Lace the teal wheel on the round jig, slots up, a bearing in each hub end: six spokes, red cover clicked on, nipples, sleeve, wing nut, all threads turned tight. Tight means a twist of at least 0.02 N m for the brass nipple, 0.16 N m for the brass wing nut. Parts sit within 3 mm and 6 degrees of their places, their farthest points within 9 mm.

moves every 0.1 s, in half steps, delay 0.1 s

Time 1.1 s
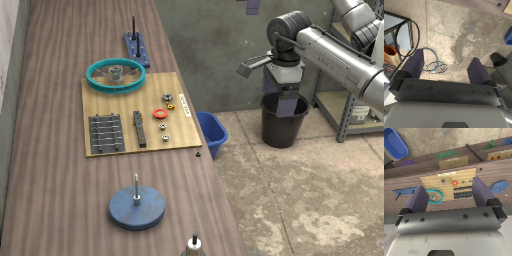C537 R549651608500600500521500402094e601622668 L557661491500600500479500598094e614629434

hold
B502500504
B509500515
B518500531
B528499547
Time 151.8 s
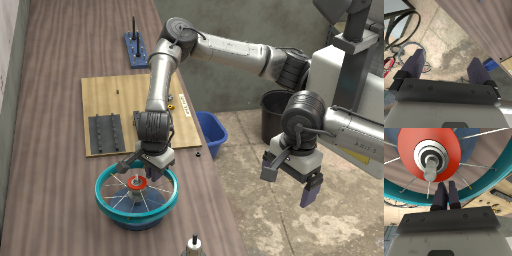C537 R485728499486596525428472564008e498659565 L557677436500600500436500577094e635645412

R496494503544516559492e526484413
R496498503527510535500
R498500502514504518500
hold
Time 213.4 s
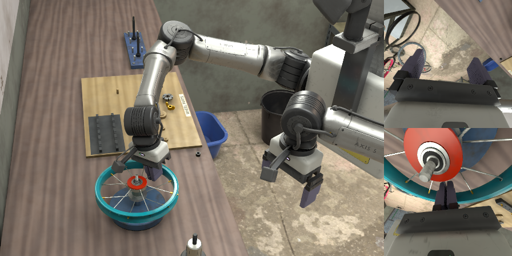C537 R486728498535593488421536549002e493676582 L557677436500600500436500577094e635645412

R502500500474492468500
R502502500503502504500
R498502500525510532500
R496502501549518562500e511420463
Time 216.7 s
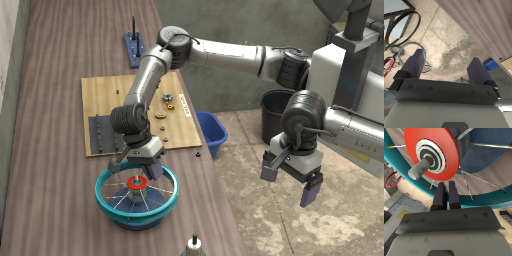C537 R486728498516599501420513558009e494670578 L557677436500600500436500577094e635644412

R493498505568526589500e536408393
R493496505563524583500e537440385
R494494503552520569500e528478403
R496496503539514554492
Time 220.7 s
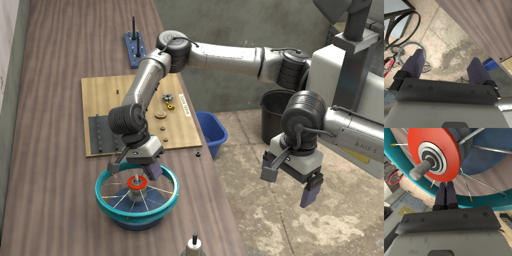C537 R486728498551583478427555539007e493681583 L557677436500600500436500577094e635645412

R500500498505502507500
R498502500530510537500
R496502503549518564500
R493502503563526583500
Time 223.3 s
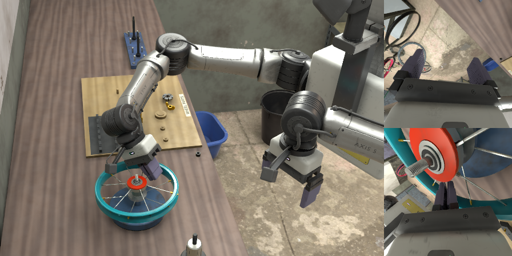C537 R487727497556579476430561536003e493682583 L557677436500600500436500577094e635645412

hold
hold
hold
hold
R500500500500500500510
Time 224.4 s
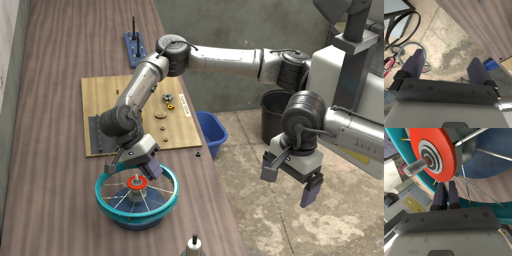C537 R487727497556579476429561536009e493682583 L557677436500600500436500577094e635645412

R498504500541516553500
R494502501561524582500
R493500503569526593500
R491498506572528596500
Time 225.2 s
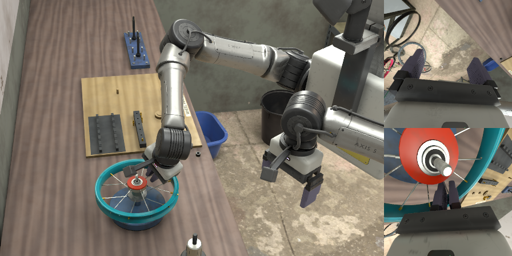C537 R485727499464582545444442560009e502656553 L558677435500600500436500577094e635644412

hold
hold
hold
hold
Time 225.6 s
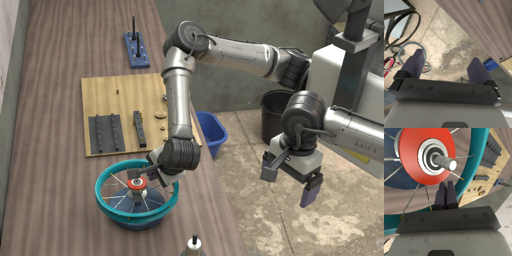C537 R484727499461579548447439558002e503656551 L557677436500600500436500577094e635645412

hold
hold
R502502498478492470505
R503504495456482439500
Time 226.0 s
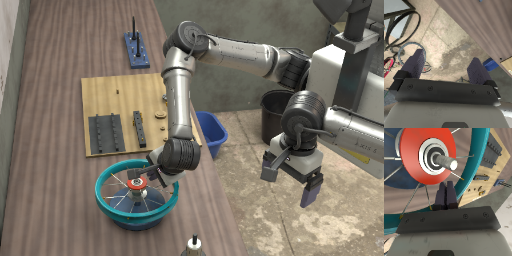C537 R485728499471588538437453562002e502657554 L558677435500600500436500577094e635645412

R502504498440478422500
R504502497443478426500
R504500497457484447500
R502500498476492472500
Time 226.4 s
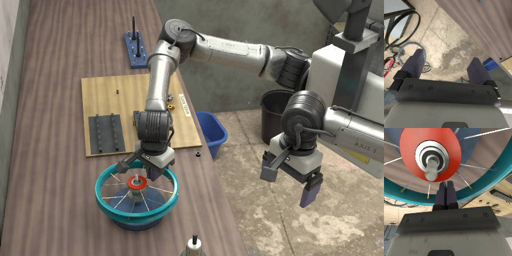C537 R485728498508599506420503560003e495667574 L557677436500600500436500577094e635645412

R502500498491498487500
hold
hold
R502500500482494479500
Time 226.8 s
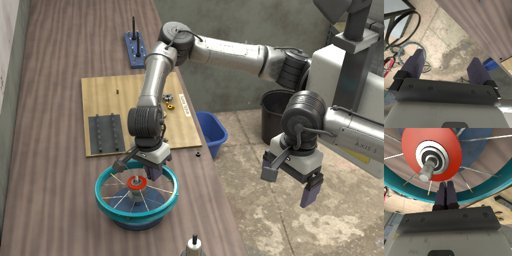C537 R486728498514599502420510559003e495668576 L557677436500600500436500577094e635645412

R504500497465486456500e491544536
R504500499456484441500
R504498497456484443500
R504498499468488459505
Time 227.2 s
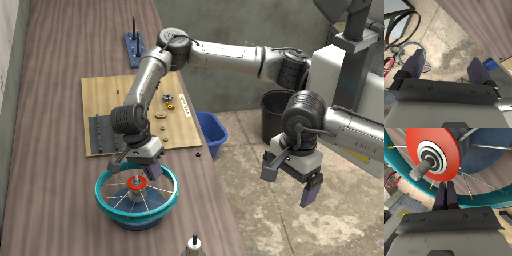C537 R486727497551583478427556540004e493679583 L557677436500600500436500577094e635645412

R502500500484494479500
R502500500
hold
R500500500500500500500
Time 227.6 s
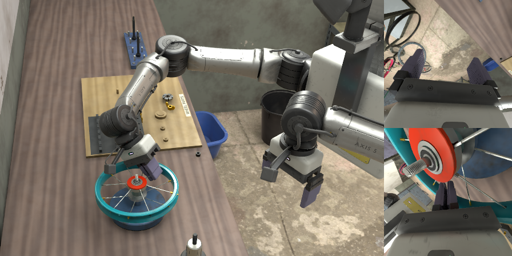C537 R487727497556579476430561536004e493682584 L557677436500600500436500577094e635645412

R500500500
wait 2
R500502500519506525490
R496504503538514550500
R494502503552520569500e511418461
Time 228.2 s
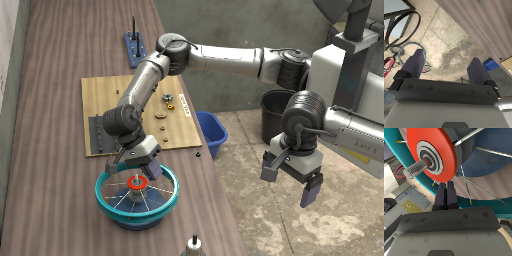C537 R486728498541590484423544546004e493677582 L557677436500600500436500577094e635645412

R493502503555522573500
R494498503547518562500
R496498503533512545508
R498498502519506525500
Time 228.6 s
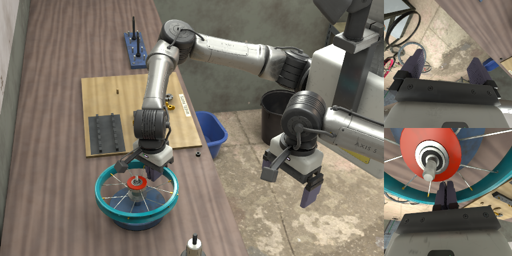C537 R485728498497599515423488562002e496664571 L558677436500600500436500577094e635645412

R498500502
hold
R500500500
hold
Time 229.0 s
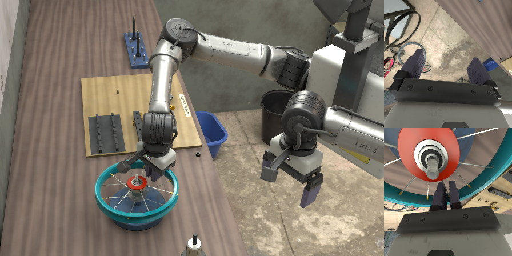C537 R485728498495599516423486562010e496663570 L557677436500600500436500577094e635645412

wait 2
R500494498
R500488498500500500503
R498476498500496498500
R497466505502488498500e505482507
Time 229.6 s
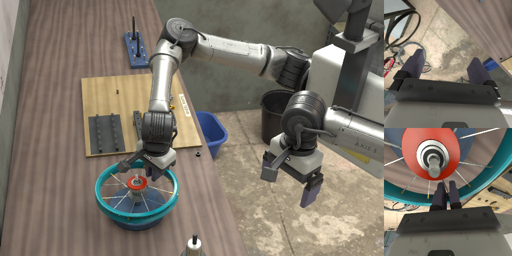C537 R485726498495599516423486562010e497662570 L557677436500600500436500577094e635645412

R490462531505468493500e503480528
R485466560508446490500
R479474581512432488500
R478482588514426489500
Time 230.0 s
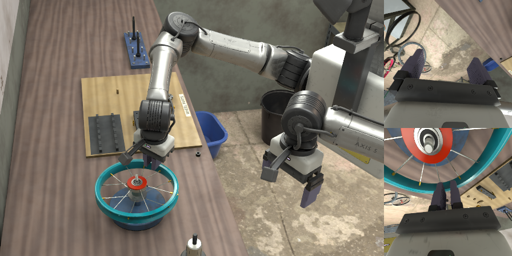C537 R483719506496598519408489538013e497659579 L557677435500600500436500577094e635644412

R477494590517426491500
R478508594517426493500
R474520597517426495500e507512578
R472526599518428499500
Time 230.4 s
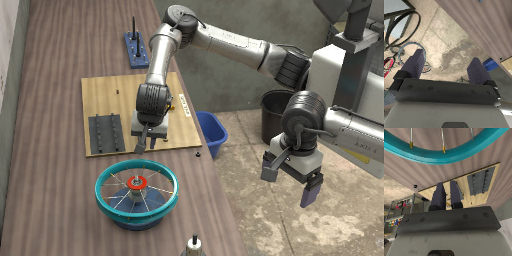C537 R477719528488596527403494478013e497662595 L557677435500600500436500577094e635645412

R474528595518430500500
R476526588516434501500
R478524576515442503500
R482520565513452504500
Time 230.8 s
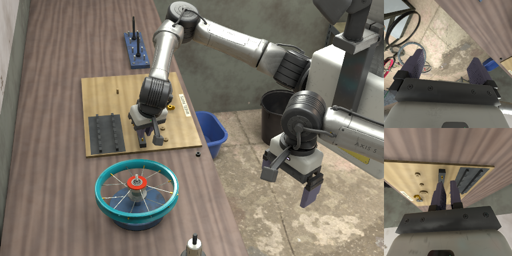C537 R472725546474592529423498436013e500667611 L557677436500600500436500577094e635645412

R487514547509464504500
R490510533505474503500e512526539
R493506518502486502500e507520525
R496504509502494500500e502512510
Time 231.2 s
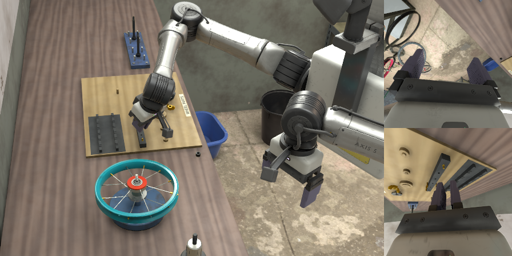C537 R470727554466590527438499422013e503672620 L557677436500600500436500577094e635645412

hold
hold
R500500500
hold
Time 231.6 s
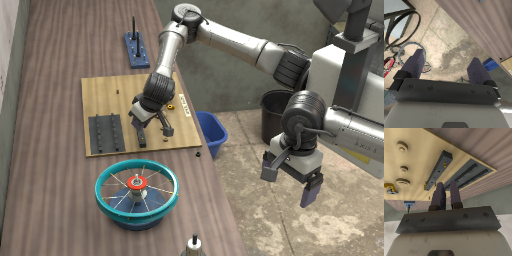C537 R470727554466590527438500421013e503672620 L557677436500600500436500577094e635645412

hold
R500504500503500504500
R500510500505500507500
R500522500511500514500
R500534498514500520500
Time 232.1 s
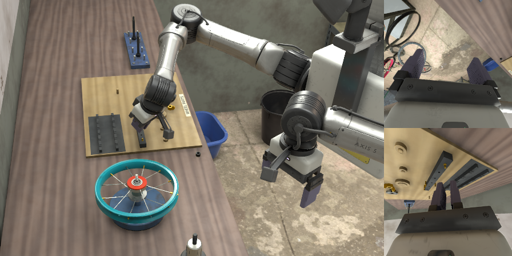C537 R469729554461587530438500422013e502672619 L557677436500600500436500577094e635645412

R502538498514500518500
R500532500508500511500
R500520502
R500510502
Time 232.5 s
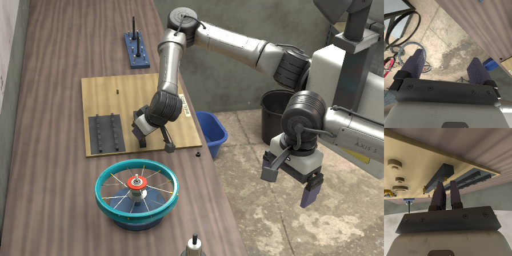C537 R470736554454581536438500422013e500674615 L557677436500600500436500577094e635645412

R500504500
hold
R500500498500500500487
hold
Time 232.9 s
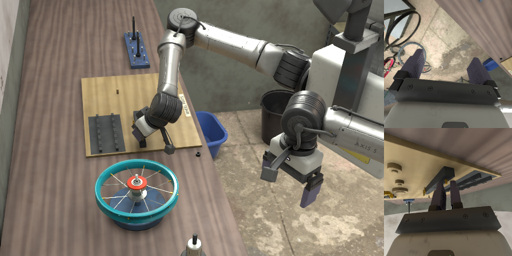C537 R470736554454581536438500421013e500674615 L557677436500600500436500577094e635645412

hold
hold
hold
hold
hold
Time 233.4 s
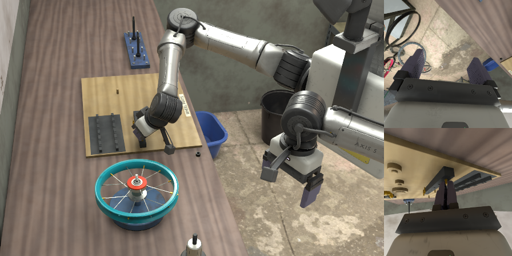C537 R470736554454581536438500421003e500674615 L557677436500600500436500577094e635645412

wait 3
R500494500
R500486500
R500474498497500496500
R499466494492504491500
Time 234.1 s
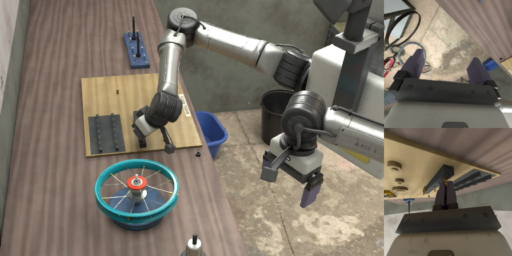C537 R470734554455582535438500422002e500673615 L557677436500600500436500577094e635645412

R498472478479510474500
R495484464463516456500
R493494454451520448500e500504502
R492496451447520447500e501508506
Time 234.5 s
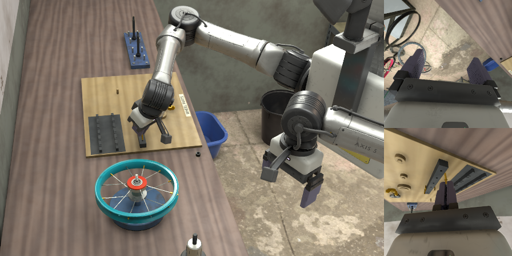C537 R469730549477595522432500427002e501673617 L557677436500600500436500577094e635645412

R492500449443520448500e498516502
R489504445441522450500e496526501
R489508443440522453500e496530501
R489510441438520455500
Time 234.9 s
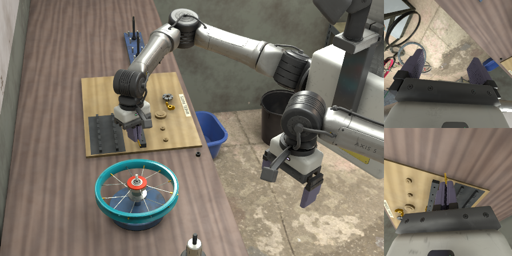C537 R467730538513598483421500439002e500677617 L557677436500600500436500577094e635645412

R487510441437520457500
R485510442435520460500
R485510442434520462500
R483508444436520466500
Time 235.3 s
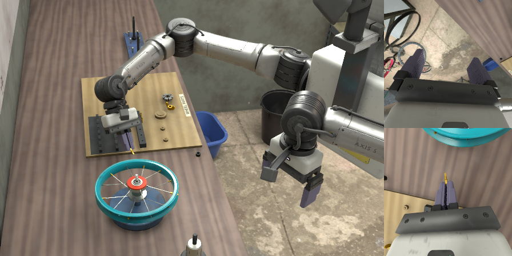C537 R464731526534572440413500451002e499687616 L557677436500600500436500577094e635645412

R487506454446518474500
R491504463460514481500
R499504474478508490500
R502504481491502496500
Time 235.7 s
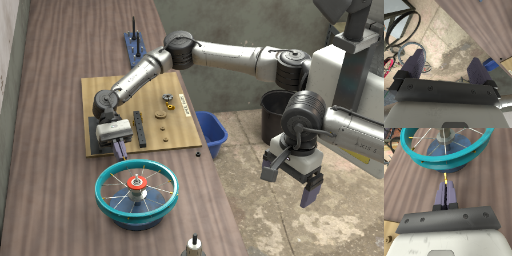C537 R461732517535541416408500461002e499695614 L557677436500600500436500577094e635645412

R504502487
R503500493498500500500
R504500497
R502502500500500500500
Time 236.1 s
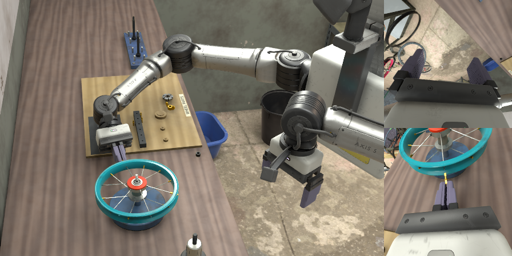C537 R462733514535538415408499462002e499696613 L557677436500600500436500577094e635645412

hold
hold
hold
R502500498e497492496
R503502493502500500500
